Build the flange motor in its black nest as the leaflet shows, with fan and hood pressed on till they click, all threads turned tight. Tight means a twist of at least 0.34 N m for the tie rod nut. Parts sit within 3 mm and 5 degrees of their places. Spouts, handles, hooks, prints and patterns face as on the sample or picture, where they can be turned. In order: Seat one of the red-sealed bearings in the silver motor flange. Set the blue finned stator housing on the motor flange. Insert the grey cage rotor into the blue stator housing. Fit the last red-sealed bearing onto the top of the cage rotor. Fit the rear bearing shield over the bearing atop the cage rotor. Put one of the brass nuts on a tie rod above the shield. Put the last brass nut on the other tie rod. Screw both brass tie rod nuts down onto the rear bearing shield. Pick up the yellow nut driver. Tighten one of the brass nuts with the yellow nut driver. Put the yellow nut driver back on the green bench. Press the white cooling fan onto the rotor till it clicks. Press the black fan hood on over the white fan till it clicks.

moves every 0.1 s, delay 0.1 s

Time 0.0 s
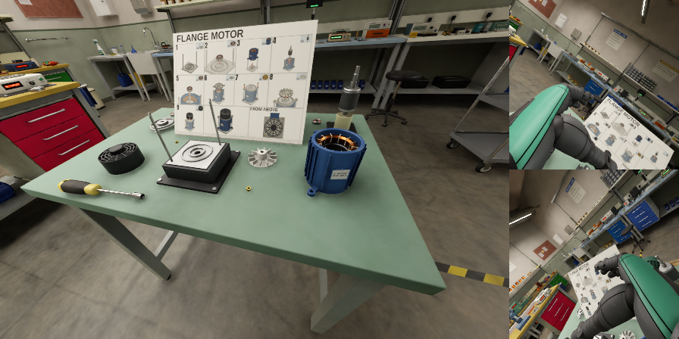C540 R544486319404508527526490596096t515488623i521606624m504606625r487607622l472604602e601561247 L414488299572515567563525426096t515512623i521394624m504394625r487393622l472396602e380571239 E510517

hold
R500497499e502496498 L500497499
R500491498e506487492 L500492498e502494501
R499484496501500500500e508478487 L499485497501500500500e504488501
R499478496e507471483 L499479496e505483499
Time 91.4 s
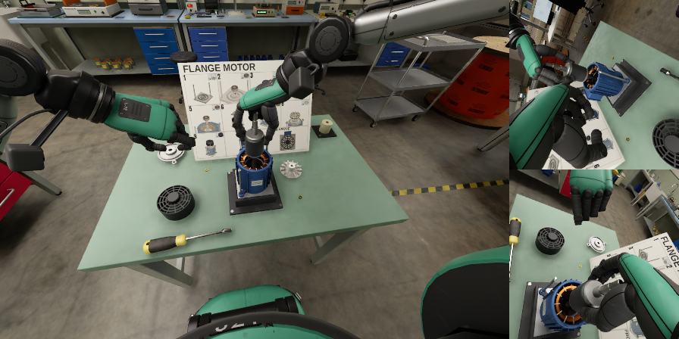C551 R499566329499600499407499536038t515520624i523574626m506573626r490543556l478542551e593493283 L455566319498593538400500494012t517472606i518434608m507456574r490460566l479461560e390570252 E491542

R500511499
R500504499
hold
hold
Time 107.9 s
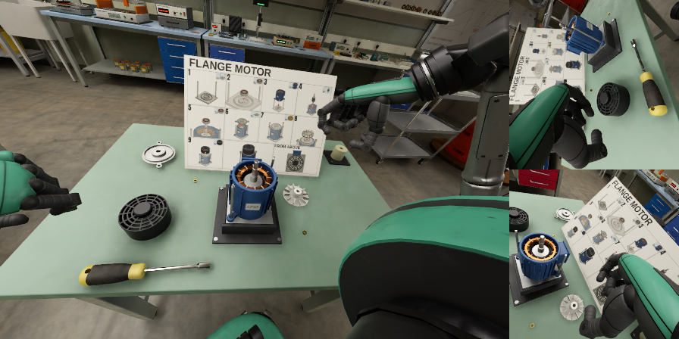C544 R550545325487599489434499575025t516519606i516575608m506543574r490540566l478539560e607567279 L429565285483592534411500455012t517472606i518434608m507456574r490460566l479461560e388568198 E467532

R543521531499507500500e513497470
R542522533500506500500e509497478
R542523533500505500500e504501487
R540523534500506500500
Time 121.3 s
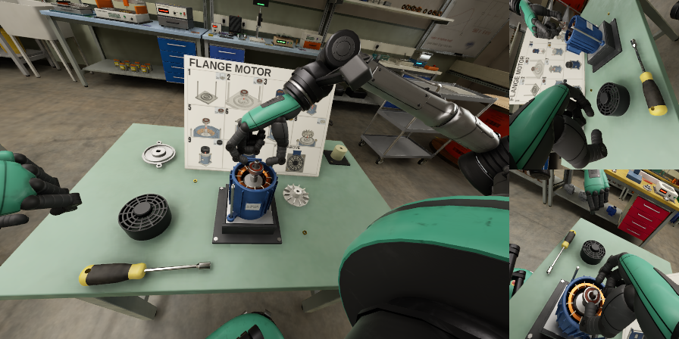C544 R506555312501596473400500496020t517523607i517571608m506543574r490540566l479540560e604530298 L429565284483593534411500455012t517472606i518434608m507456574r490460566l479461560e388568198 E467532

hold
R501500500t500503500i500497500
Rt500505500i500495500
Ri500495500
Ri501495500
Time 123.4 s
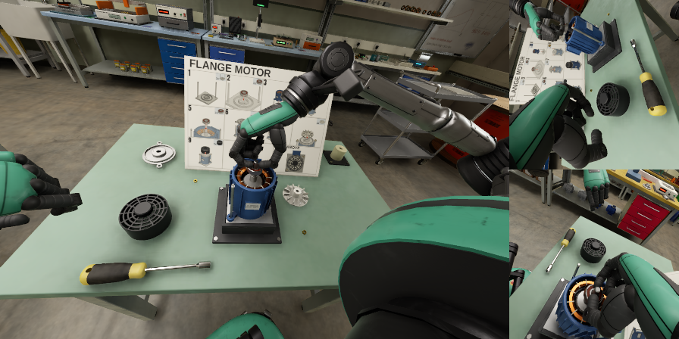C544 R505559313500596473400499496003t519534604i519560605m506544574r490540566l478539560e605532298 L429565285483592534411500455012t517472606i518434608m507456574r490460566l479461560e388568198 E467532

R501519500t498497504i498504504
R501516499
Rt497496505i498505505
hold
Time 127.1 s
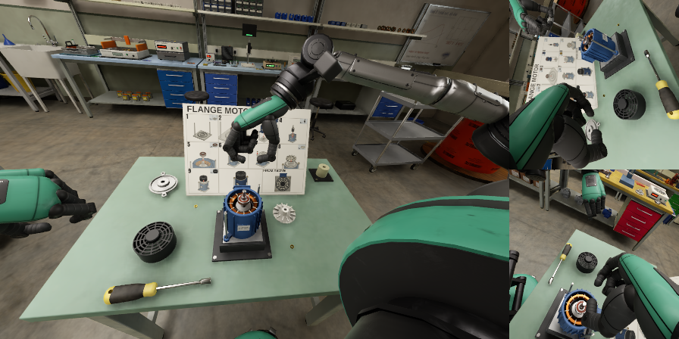C540 R500553321501596472400500495011t517528606i518565608m506544574r490540566l478539560e600518299 L423570292483593534411500455012t517472606i518434608m507456574r490460566l479461560e385568202 E467532

B492521434
B492523428
B492523427
B492522429
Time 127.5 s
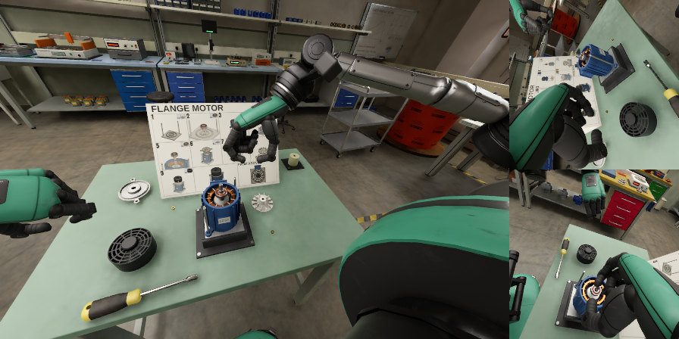C540 R500553321501596473400500495011t517528606i518565608m506544574r490540566l478539560e598519303 L423569292483593534411500455012t517472606i518434608m507456574r490460566l479461560e386568201 E467532

B492520436
B493517445
B495513457
B497508471
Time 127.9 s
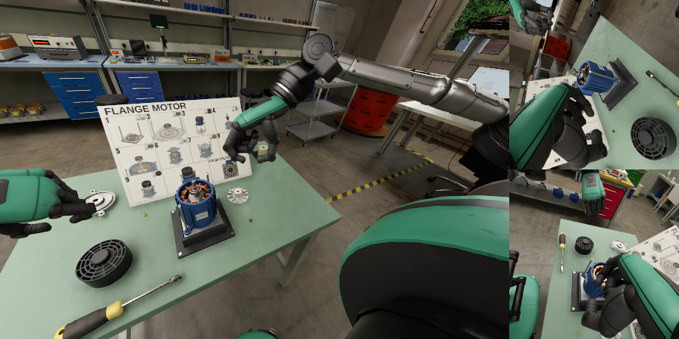C540 R500553321501596473400500495011t517528606i518565608m506544574r490540566l478539560e599519301 L423569292483593534411500455012t517472606i518434608m507456574r490460566l479461560e386568203 E467532

B499503487
hold
hold
hold
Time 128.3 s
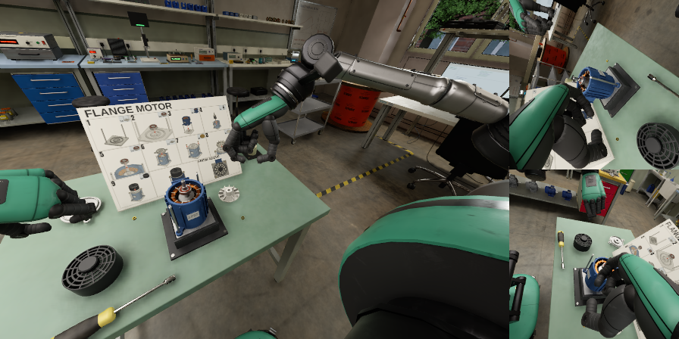C540 R500553321501596473400500495011t517528606i518565608m506544574r490540566l478539560e598519303 L423569292483593534411500455012t517472606i518434608m507456574r490460566l479461560e386568201 E467532

hold
L496502502500498499500t500502501i500497500
L492506506499495497500t499508502i499492500
L486512512498490495500t498513503i498487501
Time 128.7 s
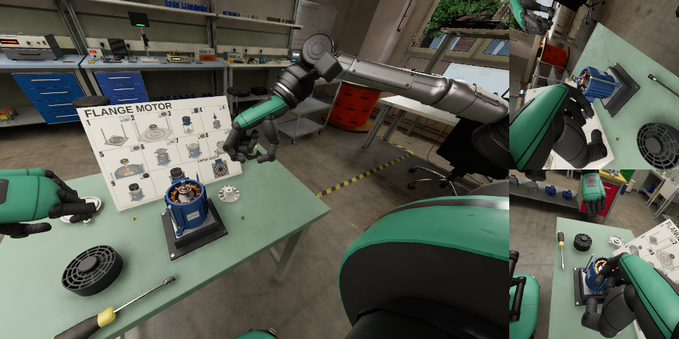C540 R500553321501596473400500495011t517528606i518565608m506544574r490540566l478539560e598519303 L422570293483593533412501453014t517473606i518433608m507456574r490460566l479461560e386569201 E467532

L482515516497486494500t498511501
L478518518497484493500t499506500
L476519518497484492500
L476520519497483492500
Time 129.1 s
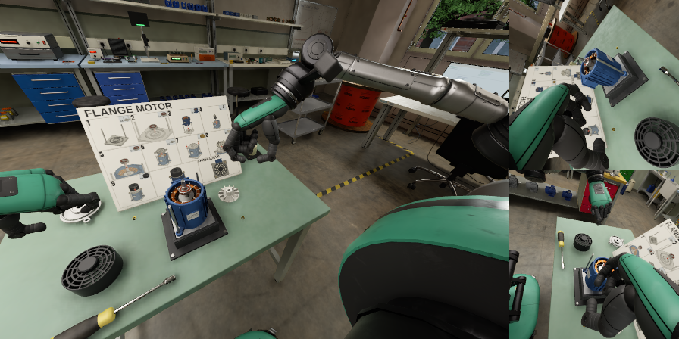C540 R500553321501596473400500495011t517528606i518565608m506544574r490540566l478539560e598519303 L414577300486596526424506436031t516485608i516421609m507456574r490460566l479461560e388571202 E467532

L476519519497483493500
L476519519497483493500
L476519519497483492500
L476520519497483492500
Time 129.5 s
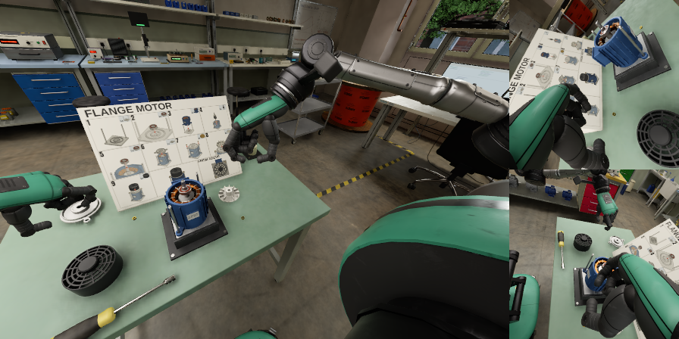C540 R500553321501596473400500495011t517528606i518565608m506544574r490540566l478539560e598519303 L404586308493598518443510419031t516485608i516421609m507456574r490460566l479461560e389573205 E467532

L476520519497483493500
L476519519497483493500
L476519519497483492500
L475519519497482492500
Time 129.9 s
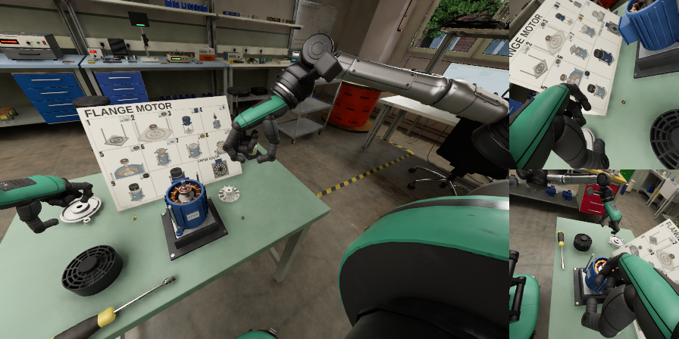C540 R500553321501596473400500495011t517528606i518565608m506544574r490540566l478539560e598519303 L394594316501599512466511407031t516485608i516421609m507456574r490460566l479461560e392575211 E467532

L475519519497482493500
L476519519497483493500
L476519519497483493500
L476520519497483493500
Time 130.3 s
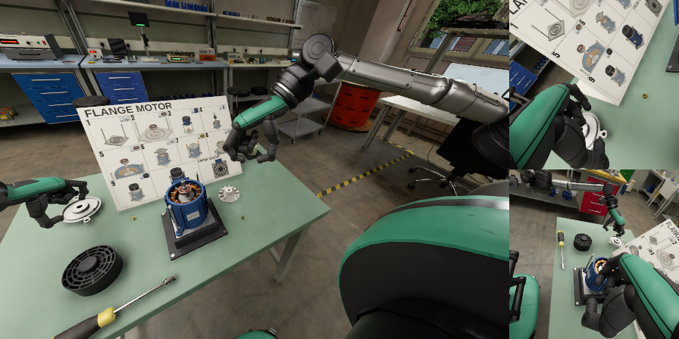C540 R500553321501596473400500495011t517528606i518565608m506544574r490540566l478539560e598519303 L384603324510599508492508401031t516485608i516421609m507456574r490460566l479461560e394576218 E467532

L476519519497483493500
L477518518498483493500
L479516516498485493500
L483512513498489495500
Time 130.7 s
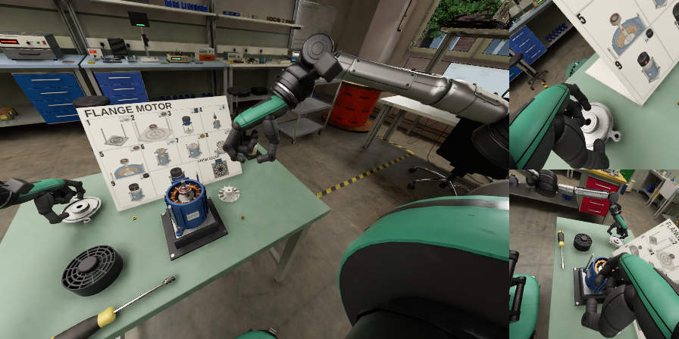C540 R500553321501596473400500495011t517528606i518565608m506544574r490540566l478539560e598518303 L375611332520598507517503401031t516485608i516421609m507456574r490460566l479461560e398573228 E467532

L489508509499492498500
L495503504
L499500501500499500500
L500499500
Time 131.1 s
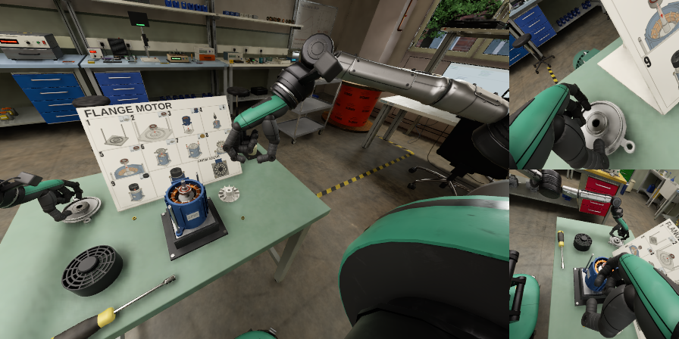C540 R500553321501596473400500495011t517528606i518565608m506544574r490540566l478539560e598518303 L371614335523597507526501403031t516485608i516421609m507456574r490460566l479461560e399572232 E467532

hold
L500500500
L500503503
L500507505
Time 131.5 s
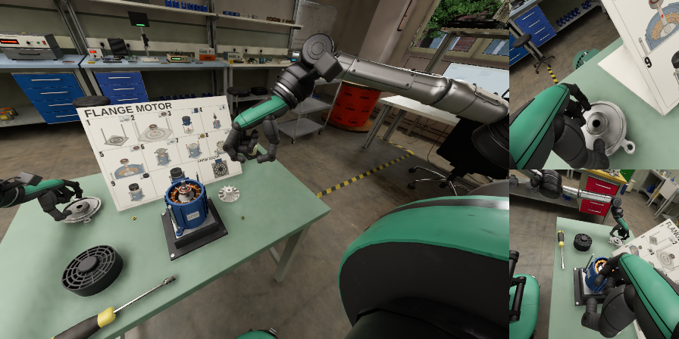C540 R500553321501596473400500495011t517528606i518565608m506544574r490540566l478539560e598518303 L371615336523597507526501403031t516485608i516421609m507456574r490460566l479461560e399572232 E467532

L500509505501499500500
L500510503
L500511501
L500509500
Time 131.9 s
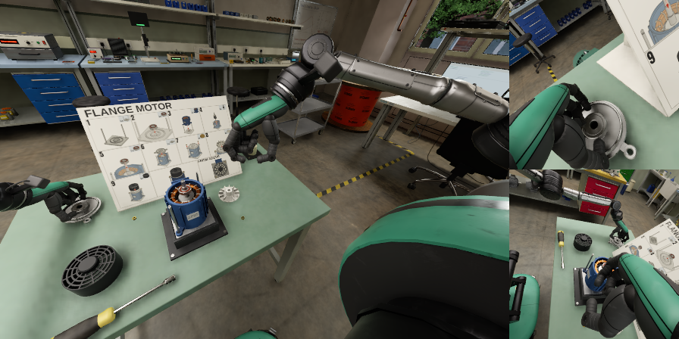C540 R500553321501596473400500495011t517528606i518565608m506544574r490540566l478539560e598518303 L371619337523597508527501404031t516485608i516421609m507456574r490460566l479461560e401572234 E467532

L500505500
hold
hold
Lt500497499i500502498
Lt501495499i501505499
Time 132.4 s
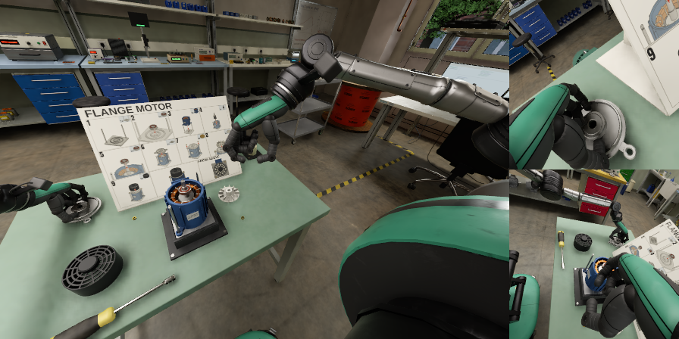C540 R500553321501596473400500495011t517528606i518565608m506544574r490540566l478539560e598519303 L370619337523597508527501404031t516485607i516421609m507456574r490460566l479461560e401572235 E467532

hold
Lt500494500i500505500
Li500505500
Li500501500
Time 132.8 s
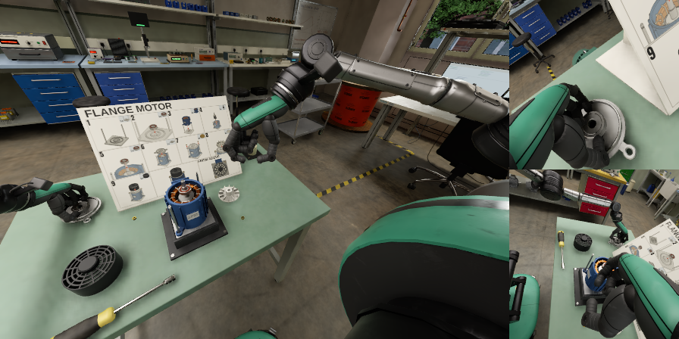C540 R500553321501596473400500495011t517528606i518565608m506544574r490540566l478539560e598519303 L371620337523597507527501404024t517481606i516426608m507456574r490460566l479461560e401572235 E467532

Lt500497499i501505498m500500499r500500499l500500499
Lt500492498i502509496m500500497r500500497l501500497
Lt500488496i502514494
Lt500488497i502513495m500500497r500500497l501499497
Lt500486496i502514495m500500497r500500497l501500497
Lm500500497
